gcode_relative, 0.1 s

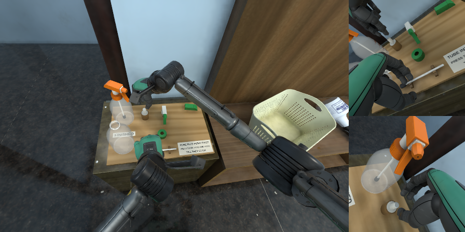R 676 7 530, 1 1 -100, 78 62 1, 23, tips 15 28 124, 23 65 126, 6 66 125, -10 40 66, -22 39 60. L 482 -22 492, 5 -2 -100, -100 -7 -5, 22, tips 15 -28 125, 23 -65 125, 6 -65 125, -10 -40 66, -22 -39 60. Base. Head -10 25. Camera 307 -16 975, 55 -16 -82, -15 -98 9

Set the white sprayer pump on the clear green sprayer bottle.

T1 G91 G1 X-0.4 Y-0.5 Z-0.1 A-0.2 B0.1 C0.1 S23.3
T2 G91 G1 X9.3 Y-7.8 Z-3.5 A1.2 B0.8 C-1.0 S21.6
